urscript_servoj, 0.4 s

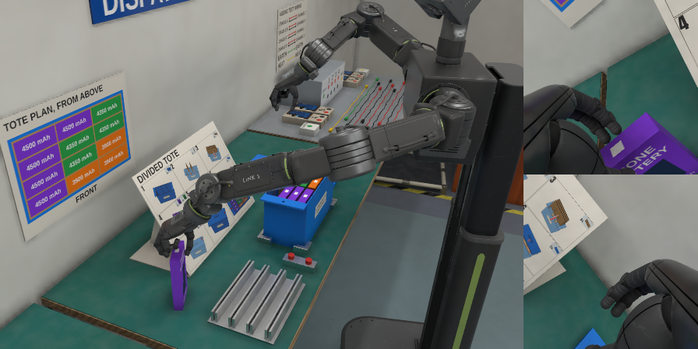R joints 125 57 -123 128 65 -64 78, 483 -197 302, 0 0 -100, 100 0 0, 36, tips 13 14 105, 19 63 106, 5 64 105, -8 34 55, -18 32 50. L joints 93 48 -122 65 80 -32 40, 661 397 148, 0 0 -100, -99 -17 0, 33, tips 13 -17 105, 20 -62 105, 5 -62 105, -8 -34 55, -18 -33 50. Torso joints 789. Base. Camera 333 1273 839, 13 -87 -47, -99 -16 2
servoj([2.1734, 0.9931, -2.1525, 2.2383, 1.1317, -1.1183, 1.3593]) # right
rq_move(140) # right
set_thumb([0.013, 0.014, 0.105]) # right
set_index([0.019, 0.063, 0.106]) # right
set_middle([0.005, 0.064, 0.105]) # right
set_ring([-0.008, 0.034, 0.055]) # right
set_little([-0.018, 0.032, 0.050]) # right
servoj([1.6255, 0.8408, -2.1302, 1.1302, 1.3973, -0.5558, 0.6994]) # left
rq_move(152) # left
set_thumb([0.013, -0.017, 0.105]) # left
set_index([0.020, -0.062, 0.105]) # left
set_middle([0.005, -0.062, 0.105]) # left
set_ring([-0.008, -0.034, 0.055]) # left
set_little([-0.018, -0.033, 0.050]) # left
set_torso([0.789])
set_base([0.000, 0.000, 0.0000])

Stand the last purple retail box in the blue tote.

servoj([2.1742, 0.9921, -2.1512, 2.2369, 1.1344, -1.1189, 1.3581]) # right
rq_move(139) # right
set_thumb([0.013, 0.015, 0.105]) # right
set_little([-0.017, 0.033, 0.049]) # right
servoj([1.6081, 0.8364, -2.1299, 1.1228, 1.3828, -0.5403, 0.7126]) # left
rq_move(193) # left
set_thumb([0.013, -0.024, 0.105]) # left
set_index([0.020, -0.055, 0.105]) # left
set_middle([0.005, -0.054, 0.105]) # left
set_ring([-0.009, -0.034, 0.055]) # left
set_base([0.000, 0.000, -0.0001])
